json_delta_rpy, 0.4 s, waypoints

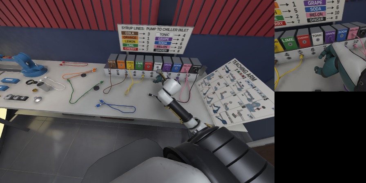R 479 -384 139, 64 22 -73, 48 -86 17, 16, tips 14 25 124, 15 69 125, 6 43 74, -10 40 66, -21 39 60. Base. Head -25 48. Camera 77 -38 600, 58 -28 -76, -42 -91 1

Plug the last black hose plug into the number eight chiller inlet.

{"arm": {"position": {"x": -42.2, "y": 47.6, "z": -93.5}, "rotation": {"roll": 8.5, "pitch": 3.9, "yaw": 17.0}, "thumb": {"thumb_x": 0.1, "thumb_y": 0.0, "thumb_z": 0.0}, "index": {"index_x": -0.1, "index_y": 0.2, "index_z": -0.2}, "middle": {"middle_x": -0.2, "middle_y": 0.4, "middle_z": -0.2}, "ring": {"ring_x": -0.1, "ring_y": -0.1, "ring_z": 0.0}, "little": {"little_x": 0.3, "little_y": 0.0, "little_z": -0.1}}}
